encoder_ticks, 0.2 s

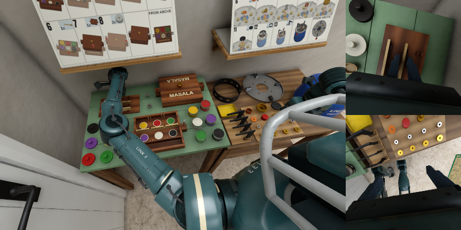R joints 108 57 -81 128 -67 102 -105, 320 -201 153, 0 0 -100, 0 -100 0, 110. L joints 100 48 -114 47 81 -83 -86, 561 571 36, -3 43 -90, 100 7 0, 20. Torso joints 235. Base. Camera 33 263 686, 54 -1 -84, -6 -100 -3
3273,2694,1131,3508,1286,3213,852,110,3182,2592,751,2584,2966,1100,1070,20,235,0,0,2048

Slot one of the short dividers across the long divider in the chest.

3272,2695,1130,3509,1285,3212,852,110,3187,2587,713,2585,2992,1121,1077,20,235,0,0,2048
